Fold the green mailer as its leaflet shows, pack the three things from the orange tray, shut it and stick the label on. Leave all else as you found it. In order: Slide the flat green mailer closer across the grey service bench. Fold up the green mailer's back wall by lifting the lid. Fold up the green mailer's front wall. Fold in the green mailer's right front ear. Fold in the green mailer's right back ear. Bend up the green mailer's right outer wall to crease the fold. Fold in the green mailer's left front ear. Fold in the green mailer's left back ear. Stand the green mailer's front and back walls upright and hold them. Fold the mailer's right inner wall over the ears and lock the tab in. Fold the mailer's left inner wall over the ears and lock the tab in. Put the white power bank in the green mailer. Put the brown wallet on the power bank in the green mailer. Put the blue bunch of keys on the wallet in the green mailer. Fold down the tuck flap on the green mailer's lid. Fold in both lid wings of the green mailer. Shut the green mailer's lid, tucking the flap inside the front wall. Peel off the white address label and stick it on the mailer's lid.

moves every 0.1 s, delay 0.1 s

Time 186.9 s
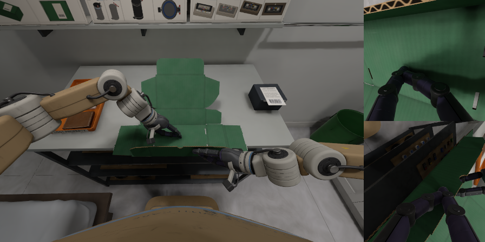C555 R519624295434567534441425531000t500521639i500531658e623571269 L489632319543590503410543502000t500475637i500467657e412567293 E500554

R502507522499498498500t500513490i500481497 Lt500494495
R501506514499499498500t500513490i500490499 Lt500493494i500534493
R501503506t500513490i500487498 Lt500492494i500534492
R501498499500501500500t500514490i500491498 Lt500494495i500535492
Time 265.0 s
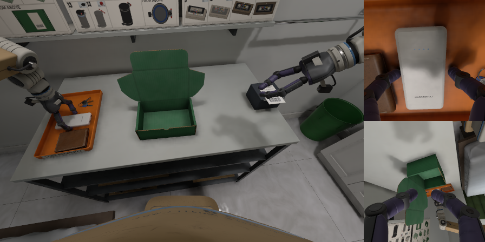C555 R563576328430570512472487405020t500482646i500518647e632525266 L378630338500600500480500598070t500544646i500457647e391540288 E500554

Lt500500501i500501500
Lt500500501i500501500
Lt500495500i500505500
hold
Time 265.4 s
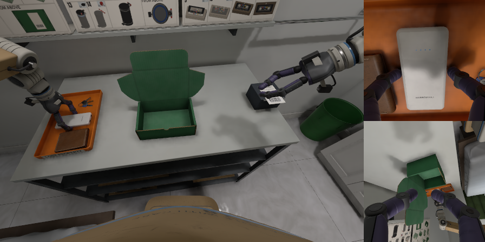C555 R563576328430570512472487405020t500482646i500518647e632525266 L378630338500600500480500598069t500544646i500457647e391540288 E500554

Lt500499500
Lt500492499i500515498
Lt500484497i500526495
Lt500479496i500530493
hold
Lt500478496i500530493
Lt500480496i500528493
Lt500481497i500527494
Lt500483497i500525495
hold
Li500524495
Lt500484497
L500497498
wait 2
L501498498
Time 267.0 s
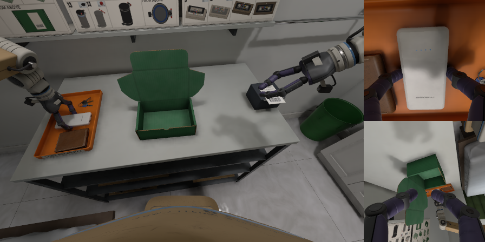C555 R563576328430570512472487405020t500482646i500518647e632525266 L378630338500600500480500598062t500540646i500461647e392540288 E500554

hold
L501489498
L501474497
L504464496
L509464495
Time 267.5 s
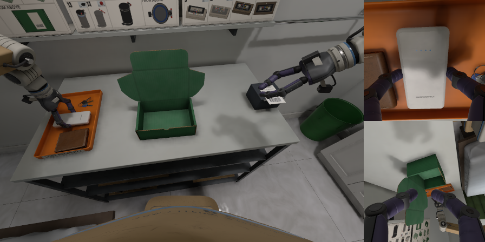C555 R563576328430570512472487405020t500482646i500518647e632525265 L378625338500600500480500598062t500540646i500461647e390537287 E500554

L520468493500501500500
L532474489
L541480487500502500500e497481494
L547483485500503499500e501483497
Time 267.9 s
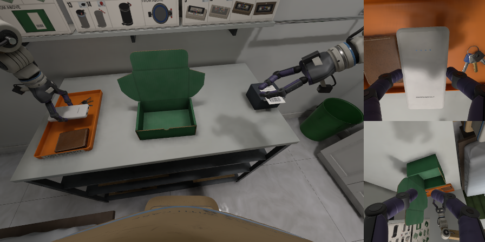C555 R563576328430570512472487405020t500482646i500518647e632525266 L386613336500600501481499598062t500540646i500461647e386528284 E500554

L550485484499502499500e507483501
L552486485499502499500e512485505
L552487488499502499500e518484508
L553490491500502499500e522487511
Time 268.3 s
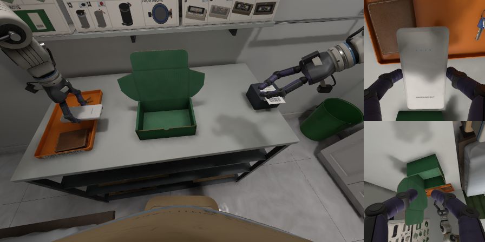C555 R563576328430570511472487405020t500482646i500518647e632525266 L403607332499600501484499599062t500540646i500461647e387521282 E500554

L553493494
L554496497499501499500
L552499500499501500500
L553501504
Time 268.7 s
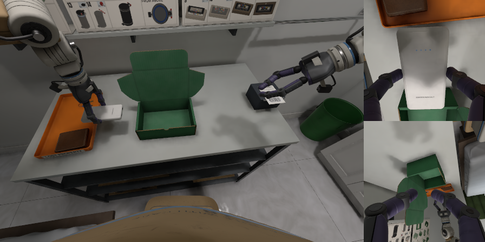C555 R563576328430570512472487405020t500482646i500518647e632525266 L425604329500600501486499599062t500540646i500461647e397517288 E500554

L553502506500501499500
L553503507
L554504507
L553503507
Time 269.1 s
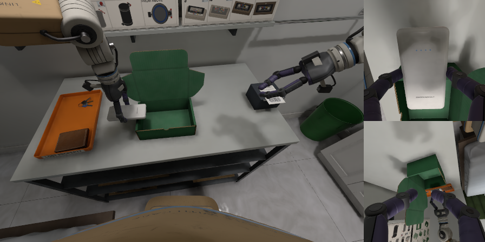C555 R562576328430570512472487405020t500482646i500518647e632525266 L450606331500600500488500599062t500540646i500461647e414519295 E500554

L552503507
L552503507
L541503505501501500500
L520500502
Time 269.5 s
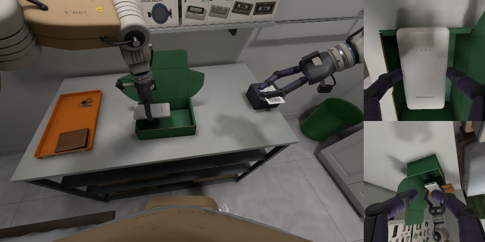C555 R562576328430570512472487405020t500482646i500518647e632525266 L470608335500600499488501599062t500540646i500461647e437522298 E500554

hold
L497498499501500499500
hold
hold
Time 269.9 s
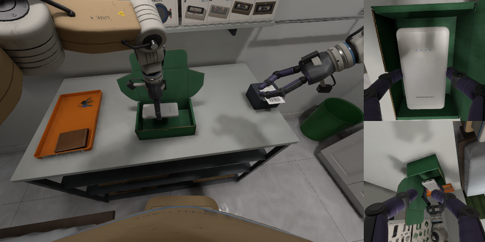C555 R562576328430570512472487405020t500482646i500518647e632525266 L478609336500600500489500599062t500540646i500461647e442524297 E500554

L499513499
L498527499
L498534500
L498532500
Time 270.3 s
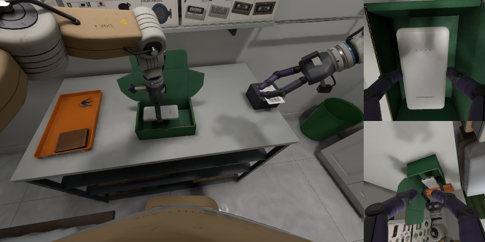C555 R562576328430570512472487405020t500482646i500518647e632525266 L478614336500600500488500599062t500540646i500461647e443527298 E500554

L499525499
L499519499
L499514499
L498511498t500487498i500518497
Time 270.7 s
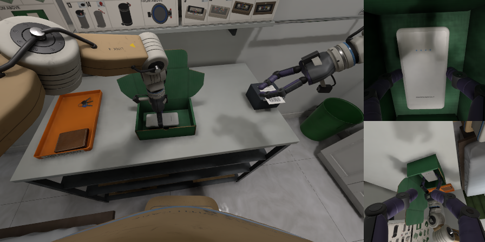C555 R562576328430570512472487405020t500482646i500518647e632525266 L478626337500600500489500599062t500540646i500461647e444535298 E500554

L498505498t500496500i500506500
L499501498t500501500i500499500
Lt500503500i500497500
Lt500504500i500496500
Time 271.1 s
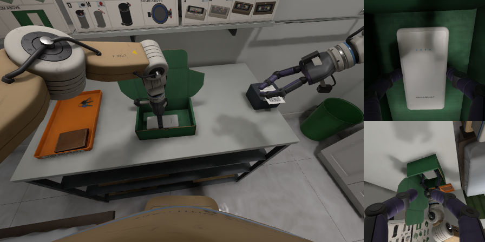C555 R562576328430570512472487405020t500482646i500518647e632525266 L478630337500600500488500599063t500540646i500460647e445538298 E500554

hold
hold
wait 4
L498499499
L497499499
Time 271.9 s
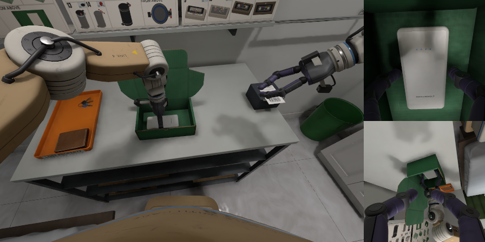C555 R562576328430570512472487405020t500482646i500518647e632525266 L478630337500600500488500599071t500545646i500456647e445538298 E500554

hold
L498499498
hold
hold
L499481498
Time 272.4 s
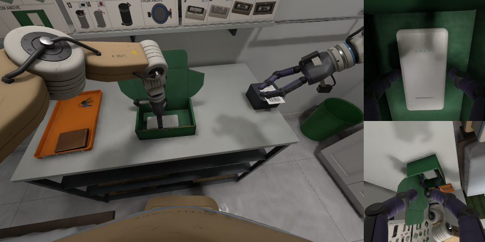C555 R562576328430570512472487405020t500482646i500518647e632525266 L478630337500600500488500599071t500545646i500456647e444538299 E500554

L498463497
L496452497500499500500e493466499
L492453495500498500500
L479462493500493500500
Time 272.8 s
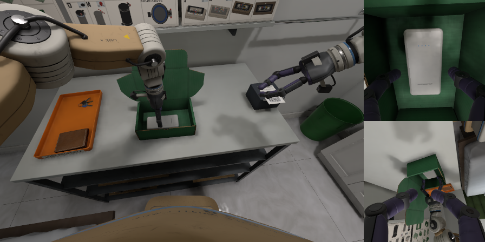C555 R562576328430570512472487405020t500482646i500518647e632525266 L477618337500600501488499599072t500545646i500456647e442529298 E500554

L465476492499489500500e467479498
L453487491499486500500e458485497
L447492490499483500500
L445494489499482500500
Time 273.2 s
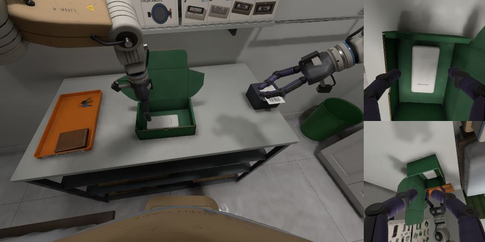C555 R562576328430570511472487405020t500482646i500518647e632525266 L465607334500600501475499597072t500545646i500456647e427519297 E500554

L446495490499483500500e457495490
L446495490499483500500e460491486
L447496489499482500500t500502500i500498500e463494485
L451498489499481500500
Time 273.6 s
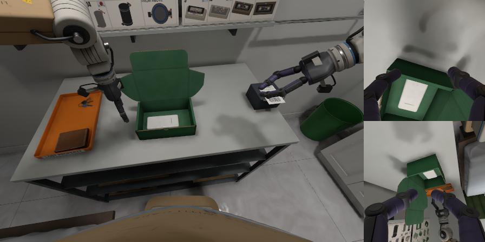C555 R562576328430570512472487405020t500482646i500518647e632525266 L445605331500600501454499589072t500545646i500456647e407516292 E500554

L454499489500480500500t500505500i500495500
L458502489500479501500
L463503489500478501500t500506500i500494500
L467505489500477500500t500505500i500495500
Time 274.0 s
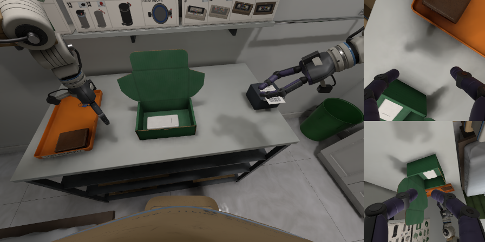C555 R563576328430570512472487405020t500482646i500518647e632525266 L425605327501600501431500572078t500548646i500453647e392517285 E500554

L470506488500476500500t500505500i500495500
L472507488499476500500t500505500i500494500
L472507488499476500500t500504500
L472507488500476501500t500506500i500493500
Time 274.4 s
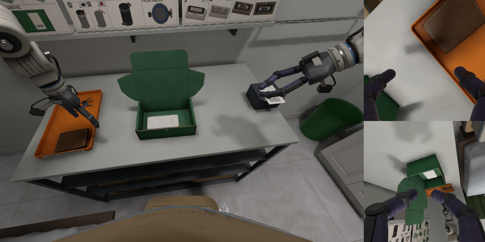C555 R563576328430570512472487405020t500482646i500518647e632525266 L410608322501600500409500540092t500555646i500446647e382520279 E500554

L472507488500475501500
L473507488500476500500t500507500i500492500e486506486
L472507488500476500500t500504500i500496500e487505486
L472507488500476500500t500508499i500492499
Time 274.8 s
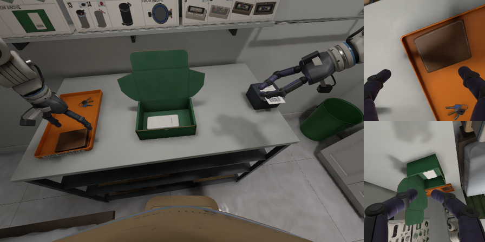C555 R563576328430570512472487405020t500482646i500518647e632525266 L399611317500600500400500506106t500562646i500439647e375524272 E500554

L474507489500477501500t500505500
L483504493500485501500
Lt500501500
hold
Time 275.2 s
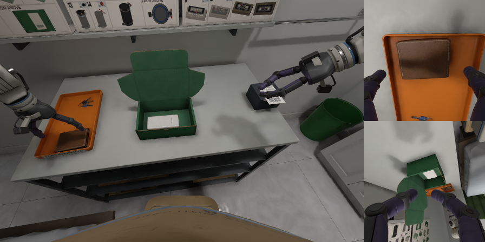C555 R563576329430570512472487405020t500482646i500518647e632525266 L389614313500600500403500476120t500569646i500432647e371527266 E500554

hold
hold
hold
L501499499
L502499499
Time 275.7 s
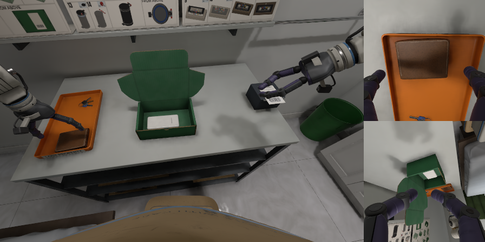C555 R563576329430570512472487405020t500482646i500518647e632525266 L389614313500600500403500475121t500569646i500431646e371527266 E500554

hold
hold
hold
L499512499i500501500
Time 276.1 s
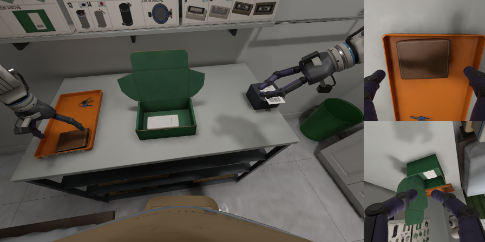C555 R563576329430570512472487405020t500482646i500518647e632525266 L389614313500600500403500476121t500569646i500431646e371527267 E500554

L498525498
L498526498
L499521499t500499500
L500517499
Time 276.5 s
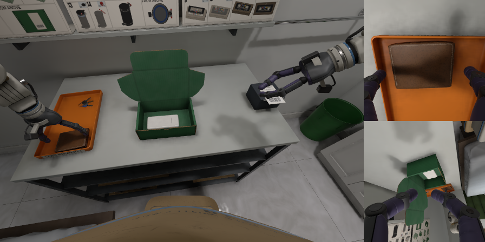C555 R563576329430570512472487405020t500482646i500518647e632525266 L389624313500600499403500475120t500569646i500432646e371530268 E500554

L500514499t500498500i500501500
L500509499t500494501i500510502
L500505499t500499500i500502500
Lt500492502i500512503
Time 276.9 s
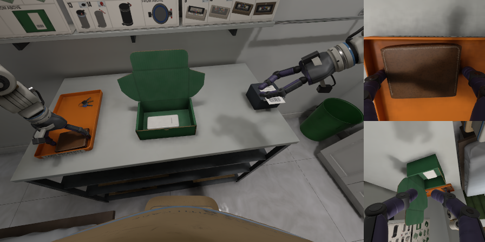C555 R563576328430570512472487405020t500482646i500518647e632525266 L388629313500600500403500476111t500565646i500437647e371534269 E500554

Lt500501499i500497499
Lt500502499
Lt500499500i500504500
Lt500487502i500520502
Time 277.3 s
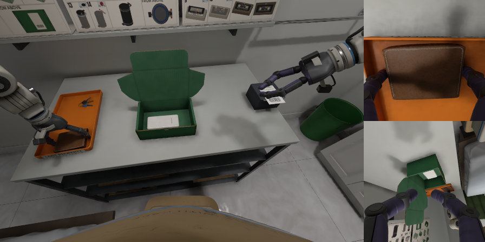C555 R563576329430570512472487405020t500482646i500518647e632525266 L388630313500600500403500475112t500565646i500436647e371534269 E500554

Lt500478502i500533501
Lt500496500i500504500
Lt500490501i500513501
Lt500487501i500518501
Lt500481501i500529500
Lt500479501i500531500
Lt500477500i500534499
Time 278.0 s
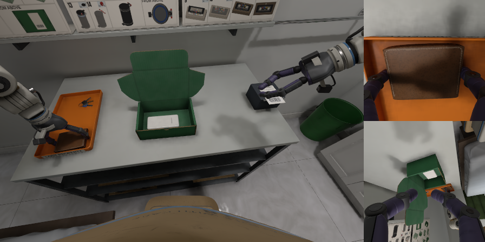C555 R563576329430570512472487405020t500482646i500518647e632525266 L388630313500600500403500475101t500559647i500442647e371534269 E500554

hold
Lt500479500i500532499
Lt500482501i500530500
Lt500484501i500527500
L500490499t500486501i500523501
L500474499t500488501i500520501
L504464500t500489501i500518501e500481497
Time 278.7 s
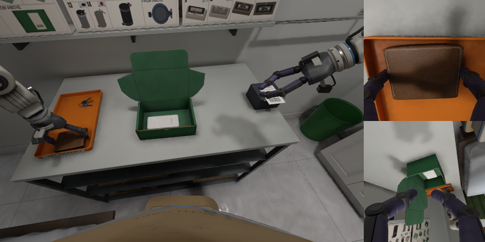C555 R563576328430570512472487405020t500482646i500518647e632525266 L388627313500600500403500476101t500559646i500441647e371533269 E500554

L510462502500501500500t500489501i500517501
L520467507500502500500t500489501i500516501
L532472513500503500500
L541478517499504500500i500517501
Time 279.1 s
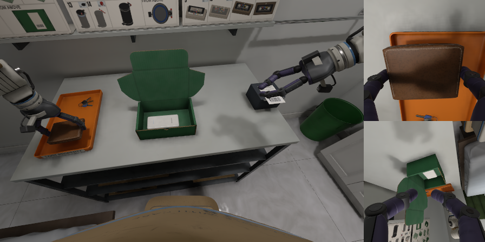C555 R563576329430570512472487405020t500482646i500518647e632525266 L394613316500600501403500477102t500560646i500441647e372526269 E500554

L548481519500505500500i500519501e533482530
L551483519500505500500e538481530
L552486517500504500500t500488501i500521501e539486528
L551491514500503499500e539493526
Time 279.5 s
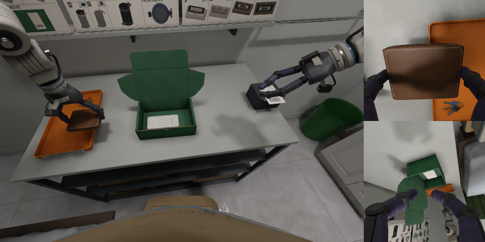C555 R563576328430570512472487405020t500482646i500518647e632525266 L411607323499600500401500483102t500560646i500441647e384519280 E500554

L553494513500502499500i500519501
L554497511
L554501509500501500500
L554503508
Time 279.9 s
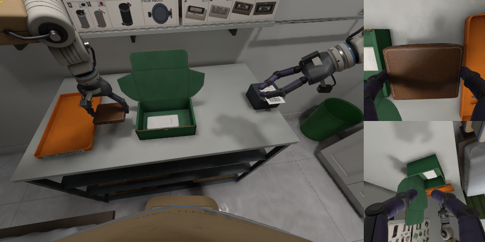C555 R562576328430570512472487405020t500482646i500518647e632525266 L436605329500600500401500486102t500560646i500441647e401517290 E500554

L556504508501501499500
L556504507501501499500
L555504507
L555504507t500489501i500518501
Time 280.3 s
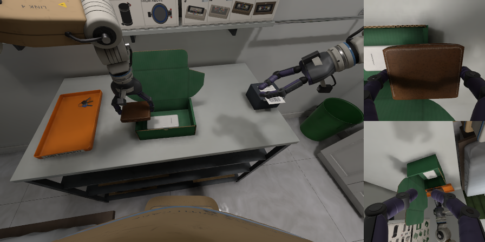C555 R562576328430570512472487405020t500482646i500518647e632525266 L460607333500600499401500488102t500560646i500441647e420520297 E500554

L555504508501501500500
L542502506
L521500502
hold
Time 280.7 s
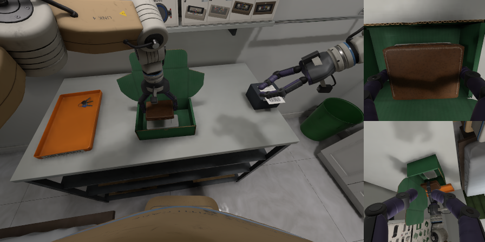C555 R562576328430570512472487405020t500482646i500518647e632525266 L478609336499600499401499488102t500560646i500441647e443524297 E500554

L498498498501500499500
L498498498
hold
hold
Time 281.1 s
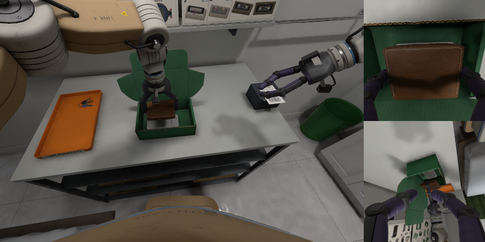C555 R562576328430570512472487405020t500482646i500518647e632525266 L480609336500600500401500488102t500560646i500441647e444524297 E500554

hold
hold
L497499498
L496499498
hold
